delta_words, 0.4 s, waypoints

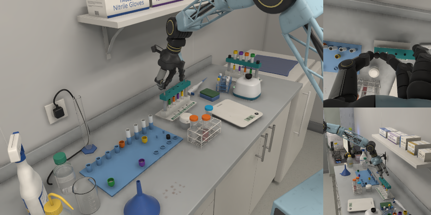R -15 502 1100, -26 94 22, 59 -2 81, 14, tips 0 -20 176, 30 102 173, 0 16 178, -30 102 172. Base. Camera 1592, -3 50 87, 100 5 0

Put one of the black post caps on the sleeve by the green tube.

R down 13 away 5 tipaway 0 close 13t500504499i500503499m500493497r500502499 B500500500
